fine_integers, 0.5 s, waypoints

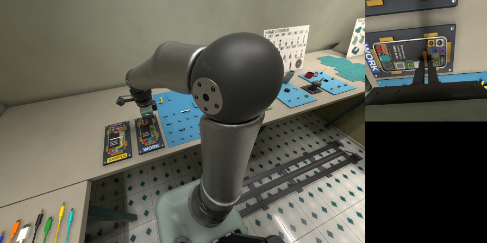R 420 145 32, 0 0 -100, 100 -1 0, 7. Camera 5 124 485, 61 -22 -76, -33 -94 0
42025,14450,3166,-22287,-22132,-27,672

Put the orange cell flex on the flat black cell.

42025,14452,2766,-22258,-22110,14,473
